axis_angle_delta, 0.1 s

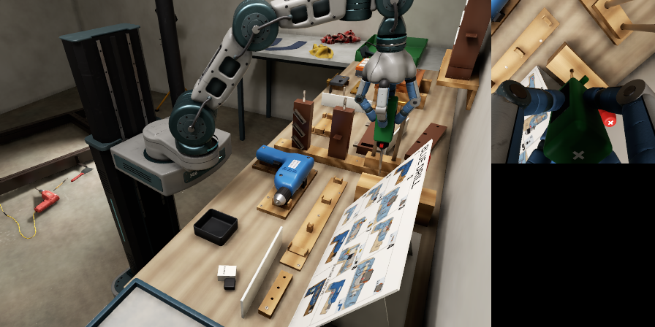R 609 238 268, 11 5 -99, 98 15 11, 34, tips 0 -25 156, 28 0 157, 0 29 157, -26 0 157. Base. Camera 803 -537 624, -53 65 -55, 79 62 -3

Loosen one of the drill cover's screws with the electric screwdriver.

position: -4.1 -2.4 1.0; gripper: 1.9; thumb: 0.0 3.9 -2.7; index: -5.5 0.0 -5.0; middle: 0.0 -5.5 -4.8; ring: 5.2 0.0 -4.7
base: 0.0 0.0 0.0
